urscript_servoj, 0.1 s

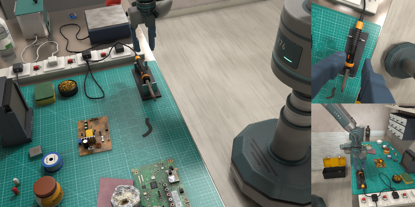R joints 13 49 90 0 41 -103, 627 -134 143, 0 0 -100, -100 0 0, 36. Torso joints 209. Camera 820 812 751, -15 -72 -68, -96 26 -6
servoj([0.2222, 0.8587, 1.5667, 0.0047, 0.7153, -1.8007])
rq_move(153)
set_torso([0.209])

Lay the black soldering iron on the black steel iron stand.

servoj([0.2215, 0.8455, 1.5702, 0.0039, 0.7306, -1.7993])
